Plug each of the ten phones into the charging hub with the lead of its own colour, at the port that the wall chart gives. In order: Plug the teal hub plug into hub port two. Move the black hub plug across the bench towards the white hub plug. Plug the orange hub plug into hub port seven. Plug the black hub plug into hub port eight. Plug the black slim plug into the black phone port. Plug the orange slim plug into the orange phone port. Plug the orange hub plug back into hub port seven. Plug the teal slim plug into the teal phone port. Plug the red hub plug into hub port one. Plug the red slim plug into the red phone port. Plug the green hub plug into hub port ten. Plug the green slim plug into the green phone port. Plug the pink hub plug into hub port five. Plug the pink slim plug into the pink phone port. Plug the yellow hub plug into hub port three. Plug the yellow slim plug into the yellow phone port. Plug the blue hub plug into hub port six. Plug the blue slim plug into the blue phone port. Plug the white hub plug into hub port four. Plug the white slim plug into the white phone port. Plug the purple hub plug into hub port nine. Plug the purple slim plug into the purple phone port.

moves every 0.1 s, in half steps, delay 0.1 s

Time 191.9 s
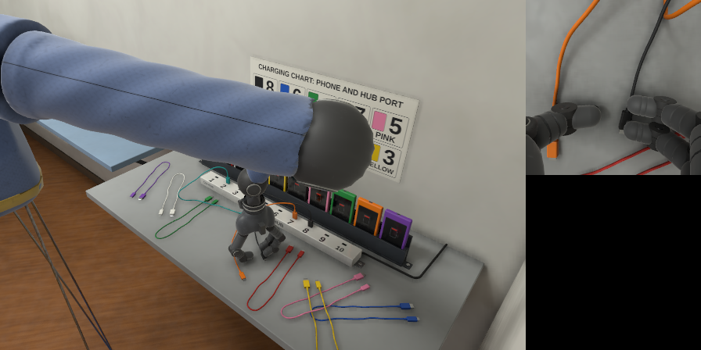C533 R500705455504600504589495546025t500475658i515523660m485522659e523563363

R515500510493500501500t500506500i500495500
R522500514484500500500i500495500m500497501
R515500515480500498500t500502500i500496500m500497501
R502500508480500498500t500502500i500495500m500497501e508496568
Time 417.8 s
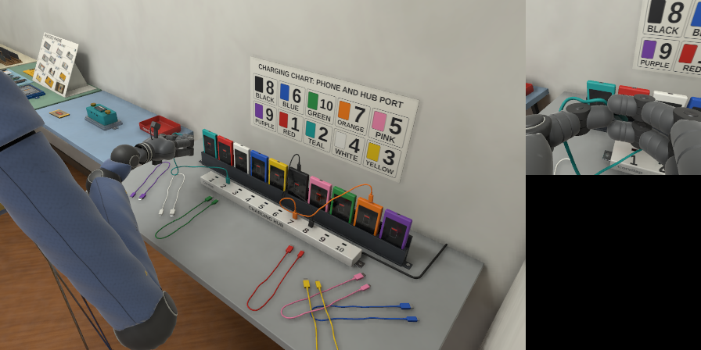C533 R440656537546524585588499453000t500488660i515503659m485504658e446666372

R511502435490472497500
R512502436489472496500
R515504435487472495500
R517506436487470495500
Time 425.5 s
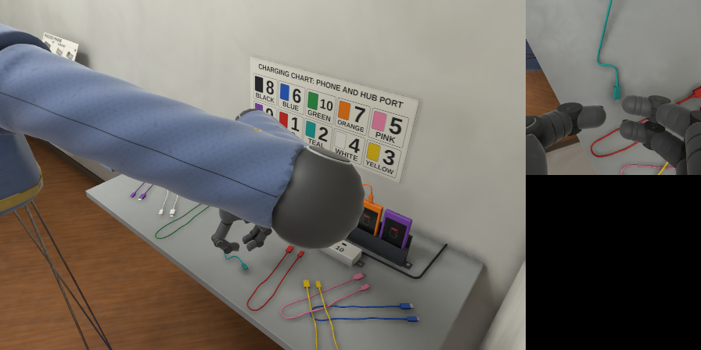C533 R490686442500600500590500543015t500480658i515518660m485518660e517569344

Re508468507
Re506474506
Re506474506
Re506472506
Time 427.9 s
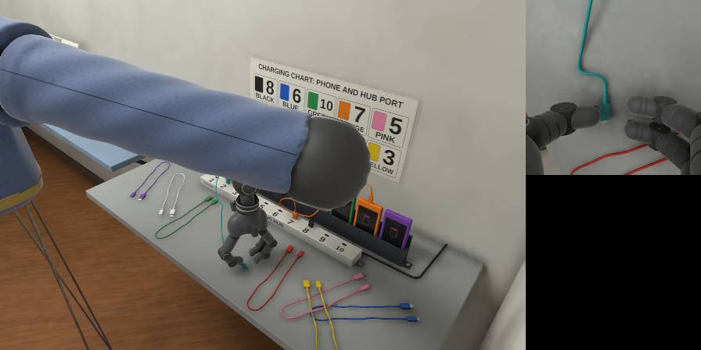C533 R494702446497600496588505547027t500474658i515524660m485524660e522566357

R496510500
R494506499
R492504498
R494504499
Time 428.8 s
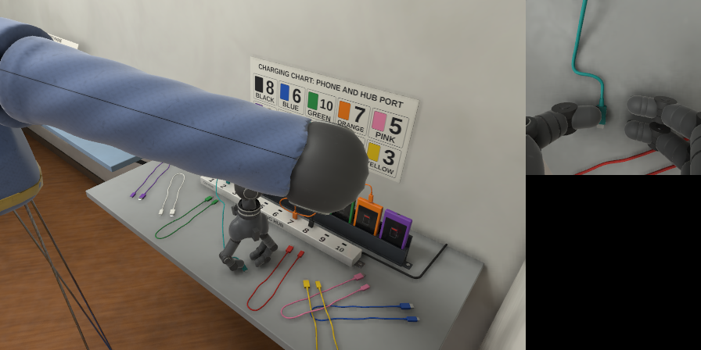C533 R493705446496600496588505547025t500476658i515524660m485524660e521568358

Rt500499502
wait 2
R494500499498500499500i500499500m500499500
R479500497494502499500t500504501i500495500m500495500
R465502497490502501500
R472502501488502500500i500495500m500495500
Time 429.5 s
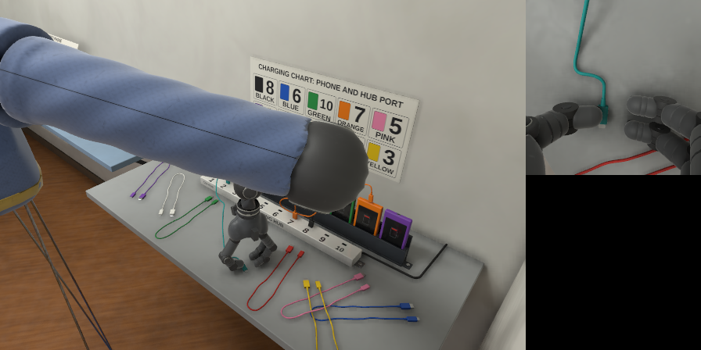C533 R492705445496600494588506547022t500477658i515523660m485522660e521568359

R488500500488502500500t500503500i500495500m500495500e506502538
R498498504t500503500i500495500m500495500
R500498500t500503500i500496501m500495500
Rt500504500i500496501m500495500
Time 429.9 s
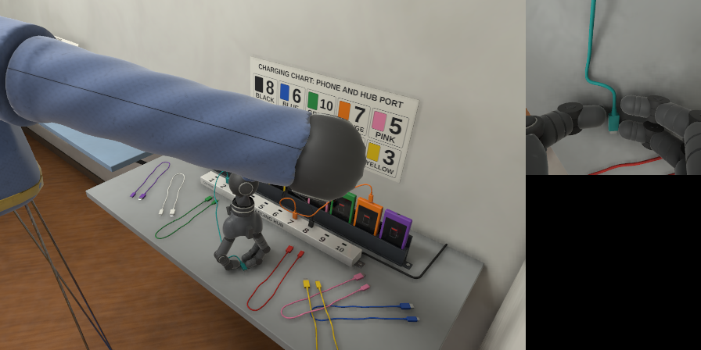C533 R489706445496599488589509545012t500481659i515516659m485516660e523569366

Rt500504500i500496501m500495500
Rt500504500i500495500m500495500
Rt500499500i500495500m500500499
Rt500498499i500495499
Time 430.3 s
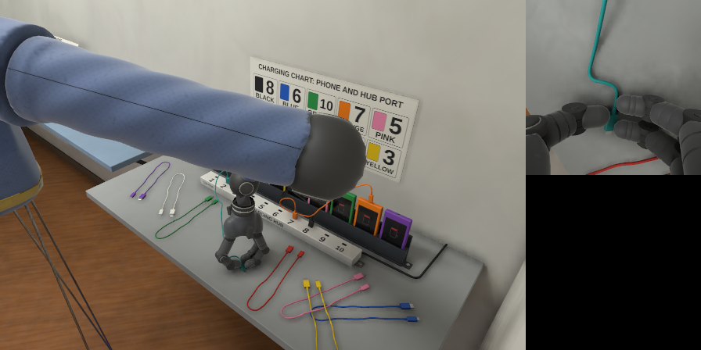C533 R489706445496599488589510545004t500485659i515512660m485512661e523569366

Ri500494499m500501499
R497498501m500501500
Ri500495500
Rt500503499i500499499m500499500
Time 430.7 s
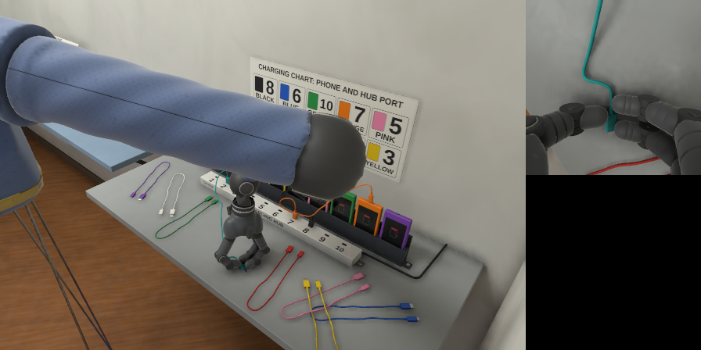C533 R489706445496599488589510545005t500482659i515507660m485512660e523569366

Rt500507497i500497497m500496498
Rt500510496i500495496m500493497
Rt500510495i500493496m500492496
hold
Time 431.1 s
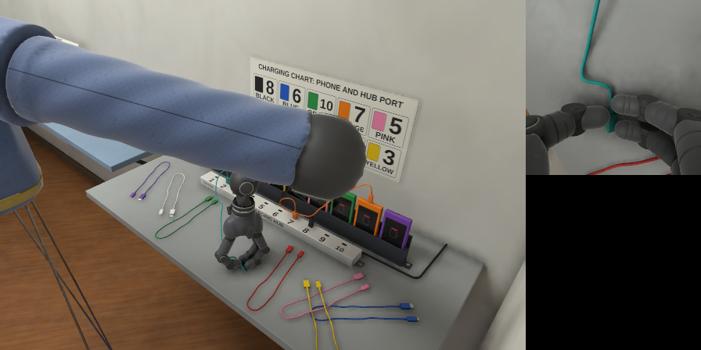C533 R489706445496599488589510545002t500485658i515507660m485513660e523569366

hold
Rt500507497
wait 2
Rt500504498i500497496m500496497
Rt500498501i500505499m500502499
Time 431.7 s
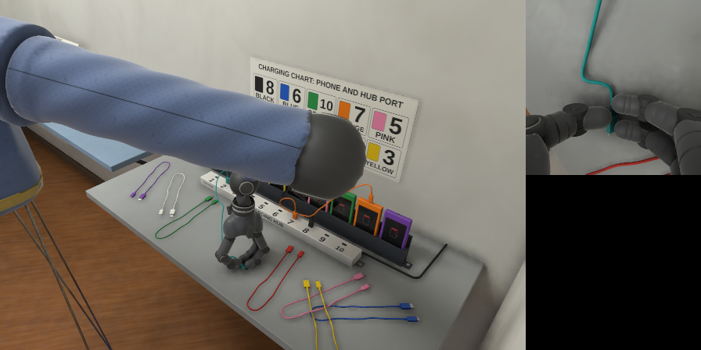C533 R489706445496599488589510545001t500486657i515507661m485512660e523569366

Rt500493502i500511499m500507500
Rt500492502i500511500m500507500
Rt500493502
Rt500497501
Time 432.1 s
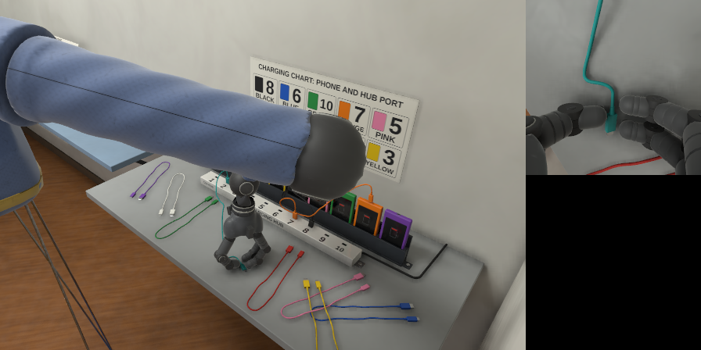C533 R489706445496599488589510545015t500480658i515517659m485518660e523569366

Ri500504501
Rt500501500
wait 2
R498486499
R499470497i500502501
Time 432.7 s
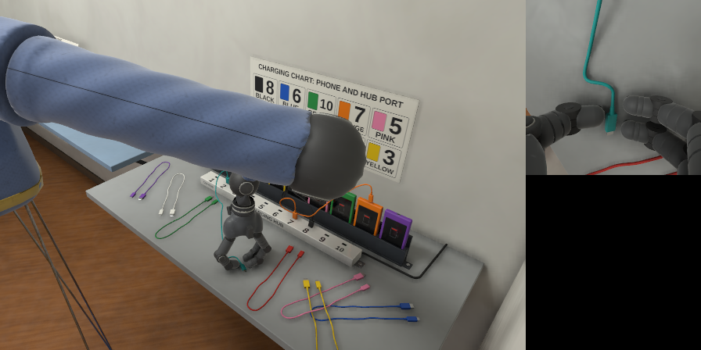C533 R489706445496599488589510545018t500479659i515520660m485520660e523569366

R501448494i500500501
R502434488i500499500
R505434482e500464470
R508444482e500464475
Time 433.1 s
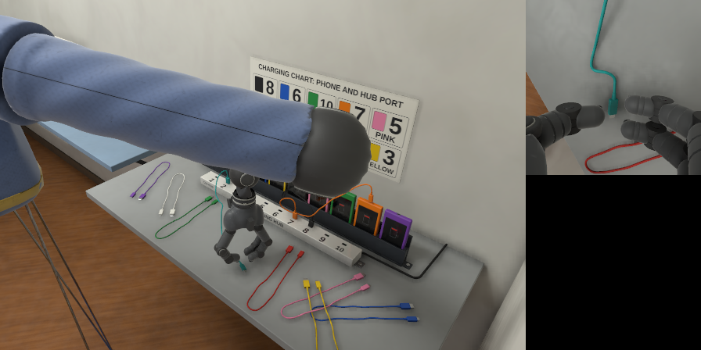C533 R490697444496599488589509545018t500479659i515521661m485520660e523565362

R506462485e498478478
R503478490i500499500
R500490496
hold
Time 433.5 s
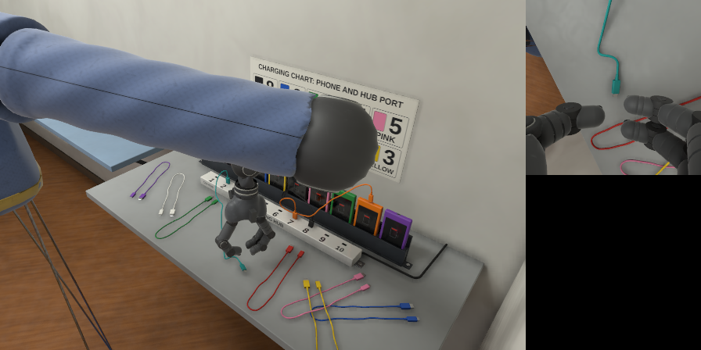C533 R492689441496599488589509545018t500479659i515520660m485520660e523559358

hold
hold
hold
R492512507504500497500t500496500i500504500m500504500
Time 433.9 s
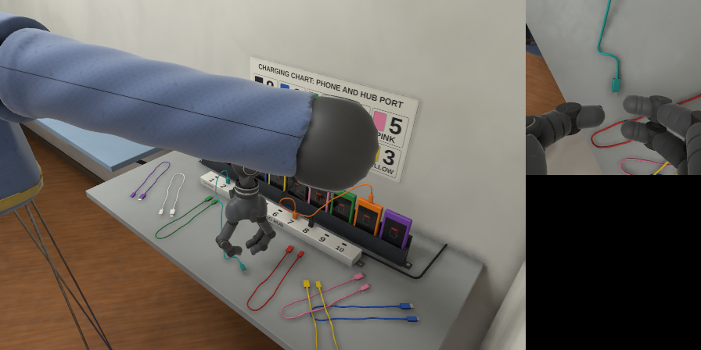C533 R492688441496599488589510545018t500479659i515519660m485520660e523559358

R486528513510502494500
R482548515514504492500
R485554515514504492500
R488546509
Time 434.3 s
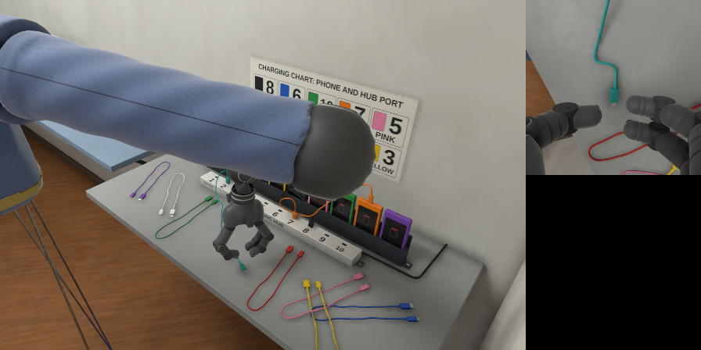C533 R490694443499600493590504544025t500476659i515523660m485523660e522563357

R494530503505500498500
R496514503
hold
hold
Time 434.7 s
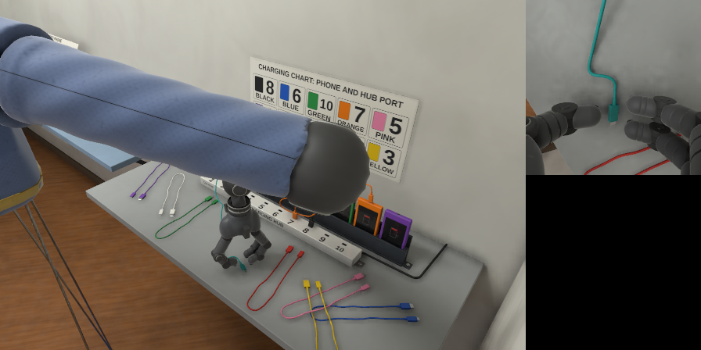C533 R489702444500600497590501544026t500475659i515523660m485523660e521567356

hold
R514496503498502504500
R529496505498504508500e502488501
R525502505499504506500e502490501
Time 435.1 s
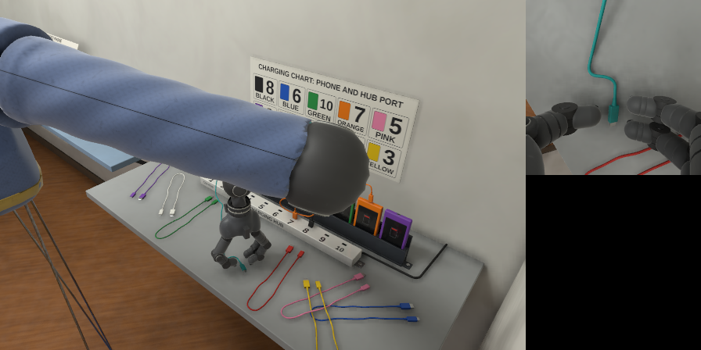C533 R490702445500600497590502543026t500475659i515523660m485523660e521567356

R508510502e498506499
R496510500e498508499
R494506499e498506499
R494504499
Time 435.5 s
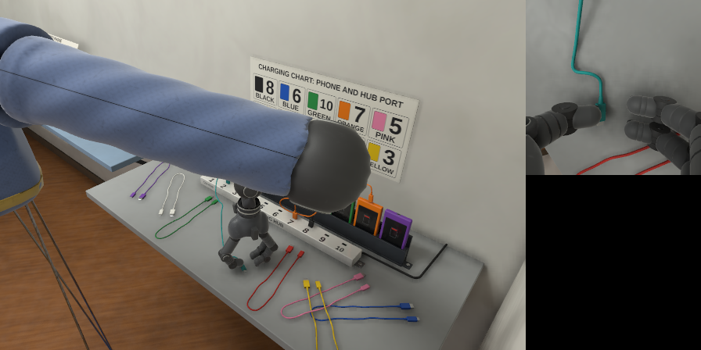C533 R493704445496600496591505542026t500475659i515523660m485523660e521567357

R493506496
R495504497
R494502499
Rt500499500
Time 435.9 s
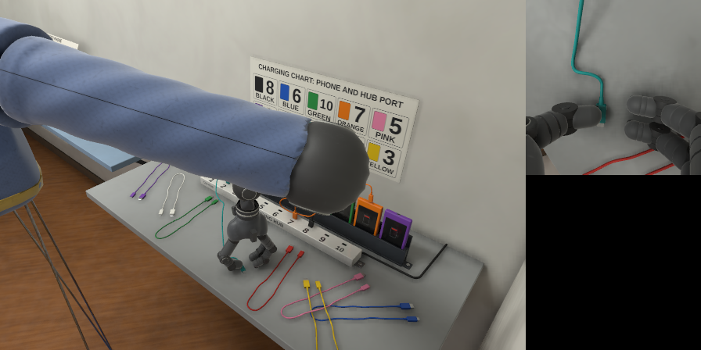C533 R493705445497600496591505542025t500476658i515523660m485523660e521568357

hold
Rt500498501
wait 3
Rt500498502
hold
R494500499t500503502i500495500m500495500
R479502500496502503500t500504501
R468502500494504506500t500504501i500495500m500495500
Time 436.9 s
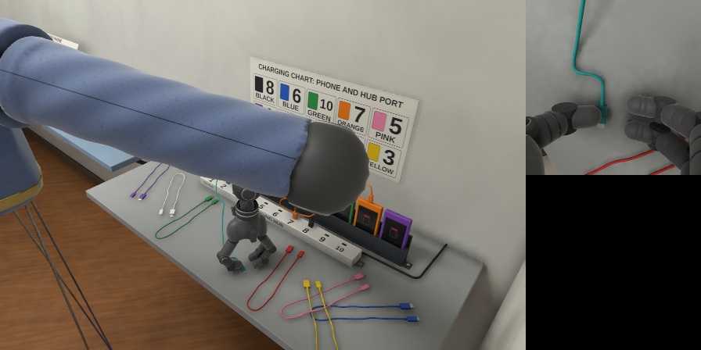C533 R492705445497600496591505542024t500476658i515523660m485523660e521568357

R476502503494504506500t500502501i500495500m500495500
R492502502494504506500t500502501i500495500m500495500
Rt500503500i500495500m500495500
R500498500t500504500i500495500m500495500
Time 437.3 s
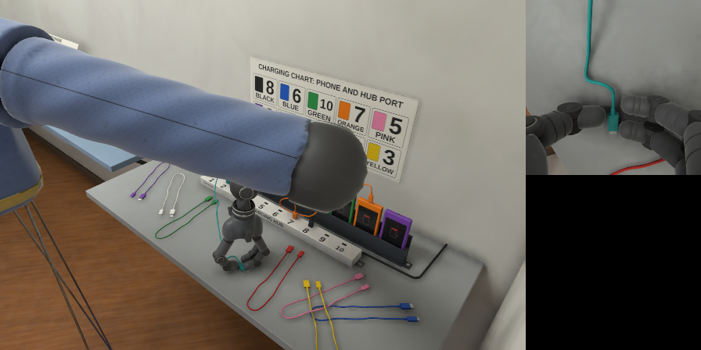C533 R488706445492599493591510539013t500481659i515516660m485516660e522569360

Rt500504499i500495500m500495500
Rt500500499i500495500m500499499
Ri500495500m500501499
Ri500495500
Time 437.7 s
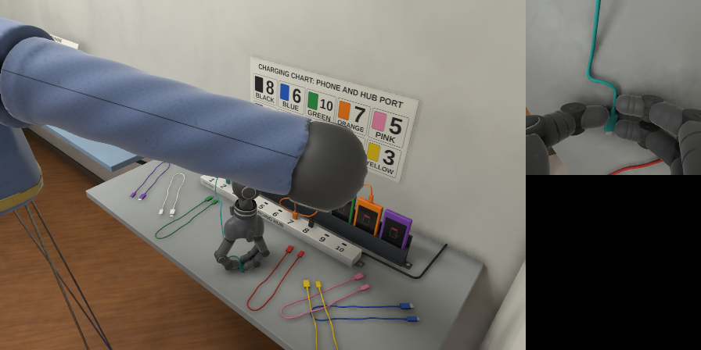C533 R489706445491599492592511539006t500484659i515511660m485513661e522569360

Ri500495500
Ri500495499
Rt500503500i500498499m500499500
Rt500504499i500498498m500497499
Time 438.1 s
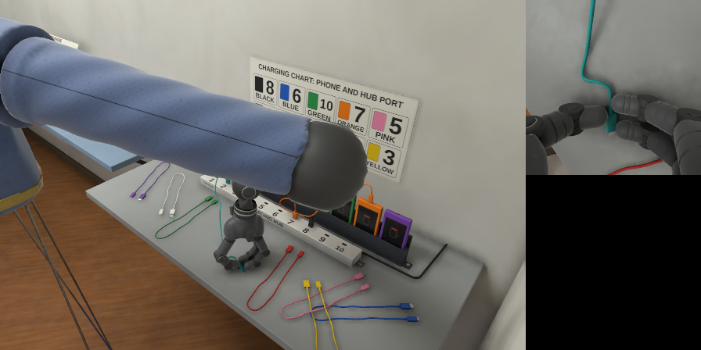C533 R489706445491599492592511539005t500482658i515506661m485514660e522569360

hold
Rt500504498
hold
hold
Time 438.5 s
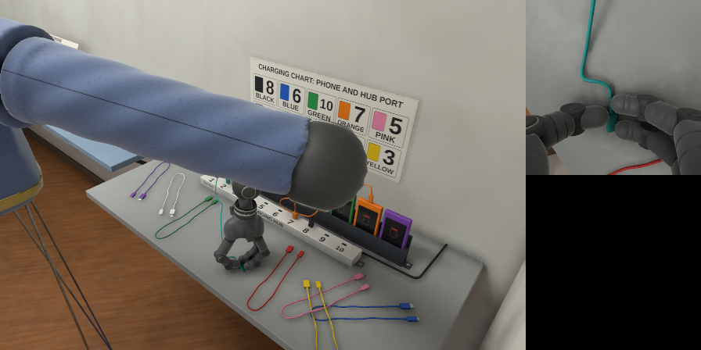C533 R489706445491599492592511539004t500484658i515507660m485513659e522569361

Rt500503499
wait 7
Rt500502499i500498498
Rt500499500i500504499m500501500
Rt500497501i500509500m500504501
Rt500496501i500511501m500506501
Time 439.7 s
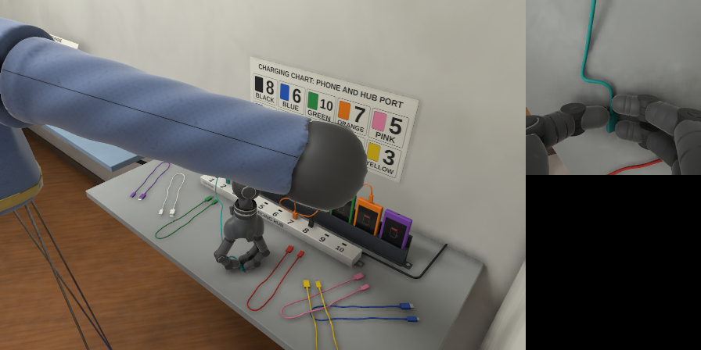C533 R489706445491599492592511539004t500484658i515508660m485513659e522569361

R497498501t500496501i500508501
Rt500498500i500505500m500503500
Ri500504501
Ri500504501
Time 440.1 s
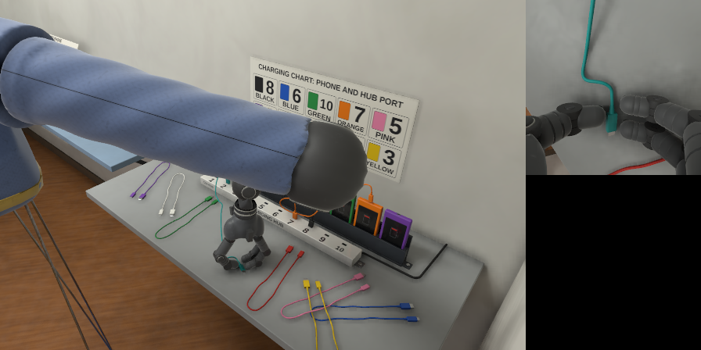C533 R489706445491599492592511539015t500480659i515517660m485518660e522569360

hold
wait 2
R497492501
R496486503
R496484503i500501500
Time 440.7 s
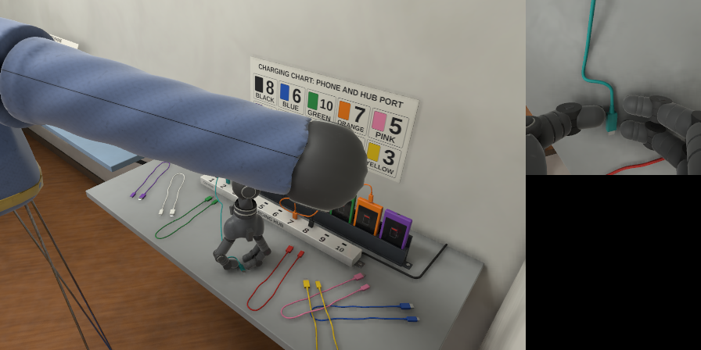C533 R489705445491599492592511539017t500480658i515520660m485519660e522569360

R496484500i500499500
hold
hold
Ri500499500
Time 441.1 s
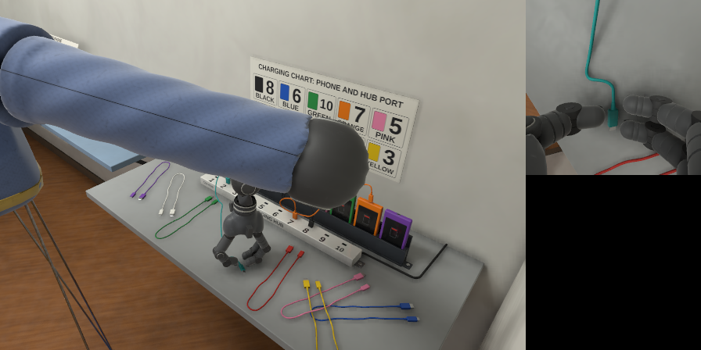C533 R488703445491599492592511539017t500480658i515519660m485519660e522568360

hold
R497496501
R497492501t500502499i500498499m500498499
R500488500t500502500i500498500m500498500
R509488496505498496500t500503499i500497499m500497499
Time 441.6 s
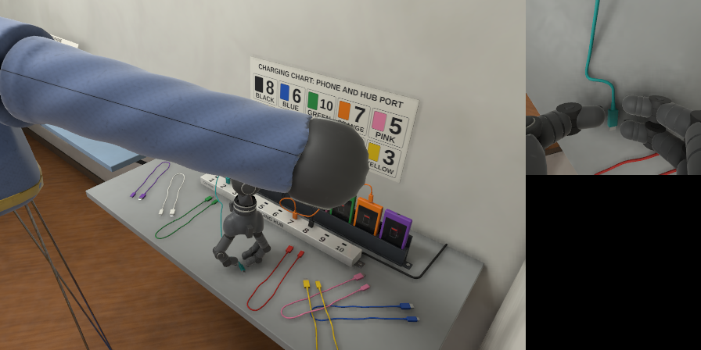C533 R488703445491599492592511539016t500480658i515519660m485519660e522568360

R516494491508494490500t500506497i500495498m500495498
R511504492507496492500t500500501i500500501m500500501
R502510496i500501501m500501501
R497510501501500498500t500497502
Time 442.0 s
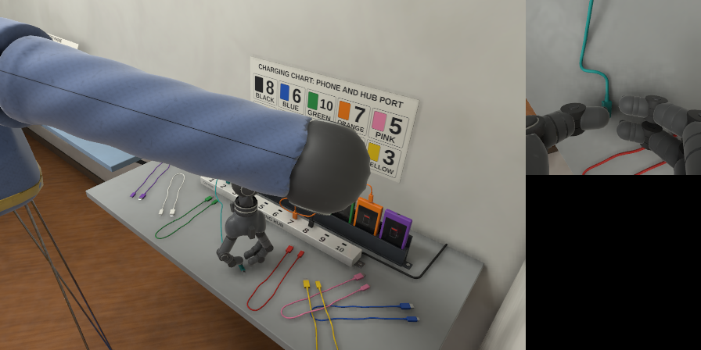C533 R491702444496600496591506541008t500484657i515515659m485515659e521567356

R496508500
R492506498
R492504498
R494502499
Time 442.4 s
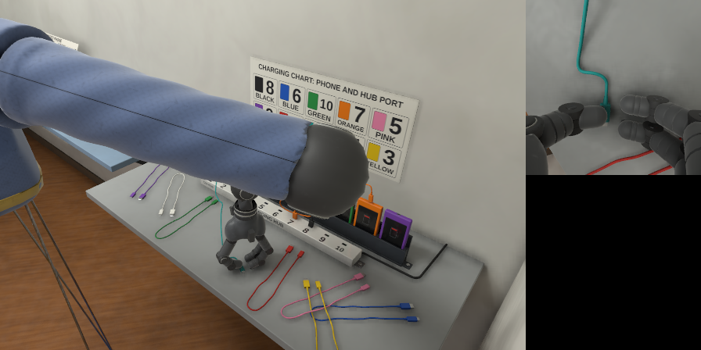C533 R491705444496600496591505541012t500482659i515516660m485516660e521568356

R496502498
hold
hold
Rt500498502
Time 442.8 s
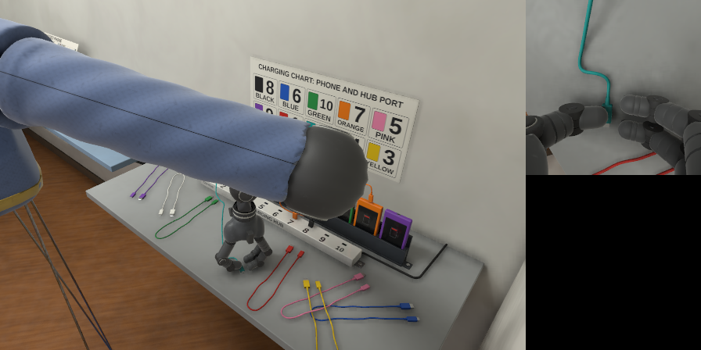C533 R490705444496600496591505541012t500482657i515516660m485516660e521569356

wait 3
R496500500t500498503
R493500501498500499500t500503502i500495500m500495500e502498508
R485500506495502502500t500504501e505500519
R481500510494502503500t500503501i500495500m500495500e505504528
R483502506493502505500t500503501i500495500m500495500
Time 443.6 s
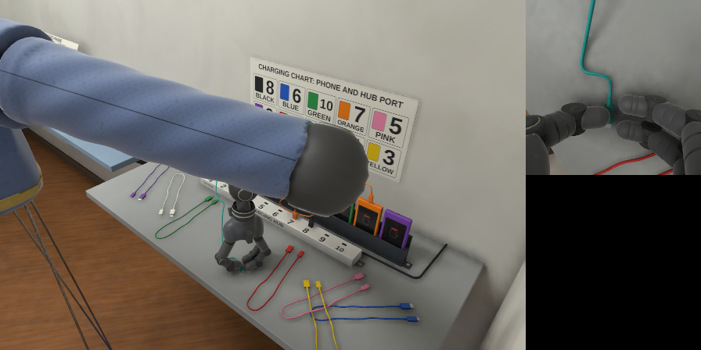C533 R489705444496600495591506541005t500486658i515513660m485513660e521568358

R491502504494502503500t500502501i500495500m500495500
Rm500500499
Rt500502501m500501499
Rt500502502i500494500
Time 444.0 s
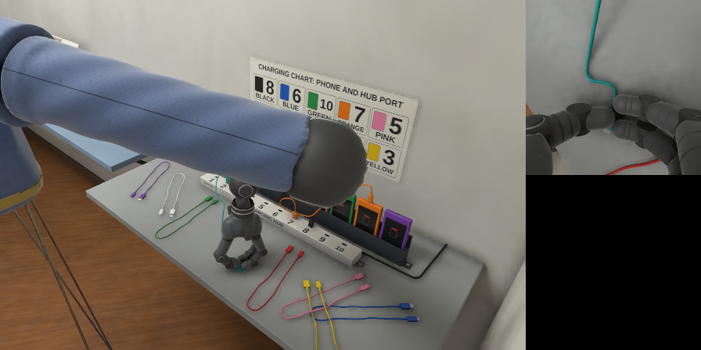C533 R488705445493599491591510539000t500490657i515508660m485510661e522569362

hold
Rt500502502
Rt500502502i500497499
hold
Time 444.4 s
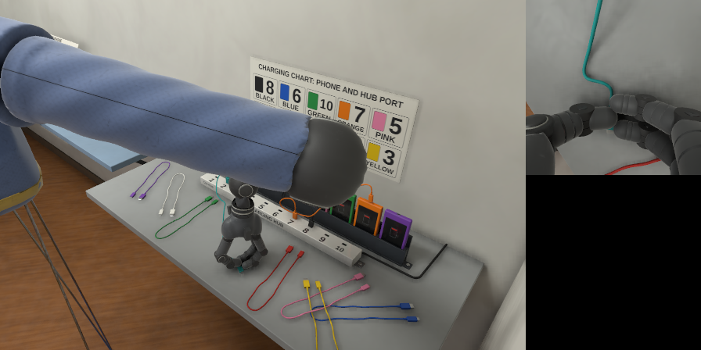C533 R488705445493599491591510539000t500493657i515505661m485511660e522569362

Rt500502501
Rt500499501i500496498m500499500
Rt500502498i500493496m500496498
Rt500505497i500491495m500493497
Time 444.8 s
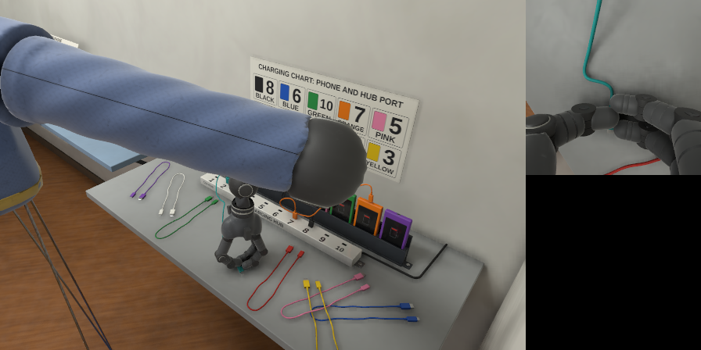C533 R488705445493599491591510539000t500494657i515506662m485511660e522569362

Rt500506496i500490494m500493496
hold
Rm500496498
hold
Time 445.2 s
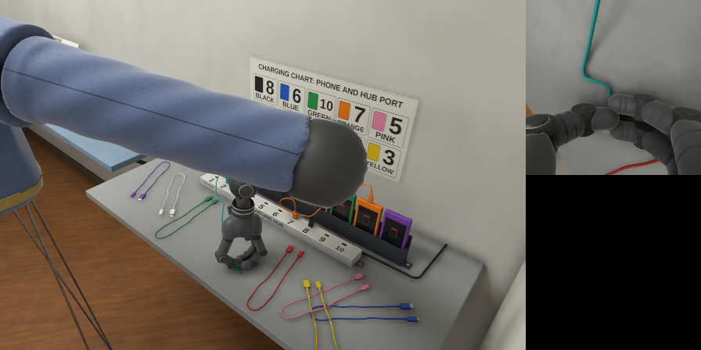C533 R488706445493599491591510539000t500495656i515504660m485507658e522569362

hold
hold
hold
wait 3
R496494500
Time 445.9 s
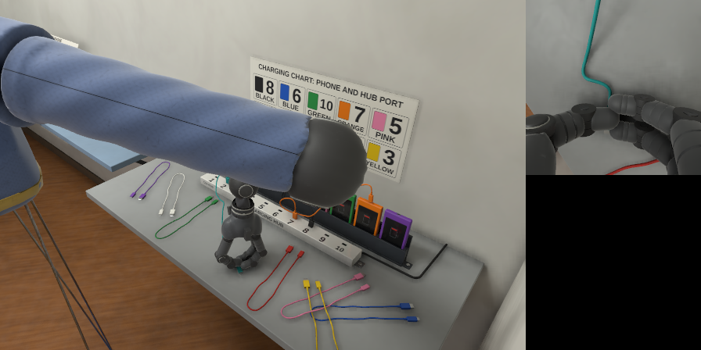C533 R488706445493599491591510539000t500495656i515504660m485507658e522569362

R497490501t500500499i500498497m500501500
R497484501t500491502i500509499m500508501
R497482501t500484503i500516500m500513502
R497486501t500485503i500515501m500512502
